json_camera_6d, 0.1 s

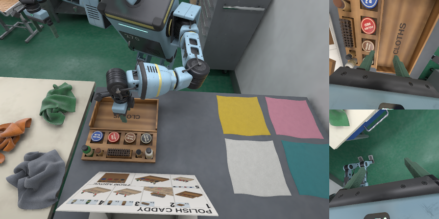R -657 -434 923, -4 54 84, -92 -35 18, 110. L -172 21 733, -5 55 83, 11 -82 55, 53. Base. Camera 770, 4 -54 -84
{"right": {"position": [-0.657, -0.434, 0.923], "rotation": [-0.385, 0.764, -0.517, -0.922, -0.346, 0.176], "gripper": 0.110}, "left": {"position": [-0.172, 0.021, 0.733], "rotation": [-0.993, -0.117, 0.023, 0.110, -0.825, 0.555], "gripper": 0.053}, "base": [0.000, 0.000, 0.000]}

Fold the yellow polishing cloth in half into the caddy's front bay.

{"right": {"position": [-0.657, -0.434, 0.923], "rotation": [-0.386, 0.764, -0.517, -0.922, -0.346, 0.176], "gripper": 0.110}, "left": {"position": [-0.173, 0.014, 0.734], "rotation": [-0.968, -0.232, 0.099, 0.247, -0.800, 0.546], "gripper": 0.053}, "base": [0.000, 0.000, 0.000]}
